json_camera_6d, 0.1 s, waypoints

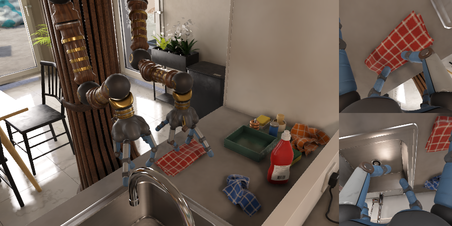R -104 176 1012, 22 93 31, 96 -16 -22, 39, tips 0 -30 179, 146 0 157, 0 29 179, -146 0 158. L 55 132 1229, 2 88 48, -68 37 -64, 48, tips 0 34 179, 146 0 157, 0 -33 179, -146 0 157. Base. Camera 1686, -3 -88 -48
{"right": {"position": [-0.104, 0.176, 1.012], "rotation": [0.155, -0.345, 0.926, 0.963, -0.156, -0.219], "gripper": 0.039, "thumb": [0.000, -0.030, 0.179], "index": [0.146, 0.000, 0.157], "middle": [0.000, 0.029, 0.179], "ring": [-0.146, 0.000, 0.158]}, "left": {"position": [0.055, 0.132, 1.229], "rotation": [0.737, 0.309, -0.600, -0.675, 0.369, -0.639], "gripper": 0.048, "thumb": [0.000, 0.034, 0.179], "index": [0.146, 0.000, 0.157], "middle": [0.000, -0.033, 0.179], "ring": [-0.146, 0.000, 0.157]}, "base": [0.000, 0.000, 0.000]}

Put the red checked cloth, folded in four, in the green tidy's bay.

{"right": {"position": [-0.103, 0.176, 1.012], "rotation": [0.155, -0.345, 0.926, 0.963, -0.156, -0.219], "gripper": 0.039, "thumb": [0.000, -0.030, 0.179], "index": [0.145, 0.000, 0.158], "middle": [0.000, 0.029, 0.179], "ring": [-0.147, 0.000, 0.157]}, "left": {"position": [0.056, 0.158, 1.245], "rotation": [0.730, 0.314, -0.608, -0.683, 0.366, -0.631], "gripper": 0.048, "thumb": [0.000, 0.034, 0.179], "index": [0.146, 0.000, 0.157], "middle": [0.000, -0.033, 0.179], "ring": [-0.146, 0.000, 0.157]}, "base": [0.000, 0.000, 0.000]}
